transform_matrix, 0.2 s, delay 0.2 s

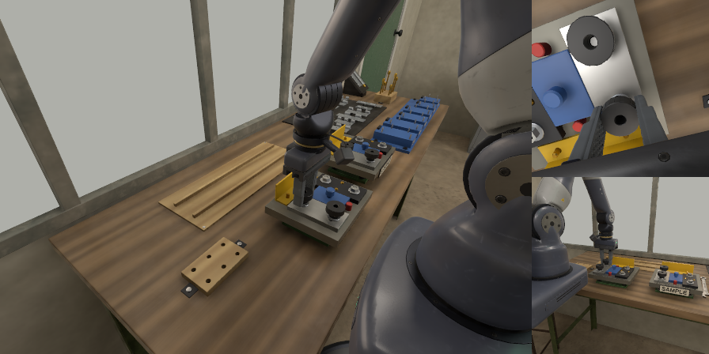R 360 -90 83, 0 0 -100, 5 100 0, 34. Base. Camera 157 352 438, 48 -69 -54, -81 -58 2
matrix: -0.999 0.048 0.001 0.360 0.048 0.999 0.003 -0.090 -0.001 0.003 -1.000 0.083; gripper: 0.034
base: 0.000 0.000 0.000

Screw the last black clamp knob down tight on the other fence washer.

matrix: -0.998 0.066 0.000 0.359 0.066 0.998 0.003 -0.090 0.000 0.003 -1.000 0.083; gripper: 0.045
